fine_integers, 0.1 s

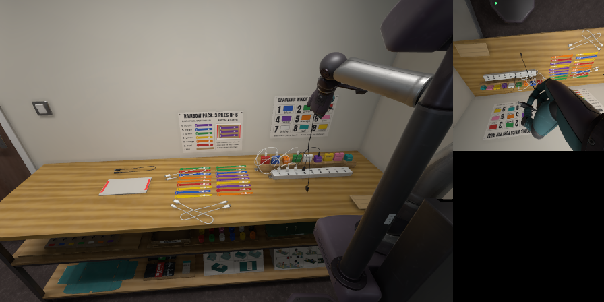R 425 105 540, 80 -51 -32, -13 37 -92, 0, tips 18 36 106, 18 56 108, 7 46 62, -10 43 55, -22 42 51. Base. Camera -391 477 823, 85 3 -52, 3 -100 0
42472,10450,54000,-7888,19605,-12359,31,1796,3559,10628,1845,5628,10804,653,4551,6183,-988,4317,5548,-2185,4164,5063,0,0,0

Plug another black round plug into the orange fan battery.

42521,10479,53986,-7890,19596,-12381,0,1910,4389,10300,1991,4730,10291,650,4554,6175,-997,4330,5511,-2116,4087,5135,123,-1471,-4
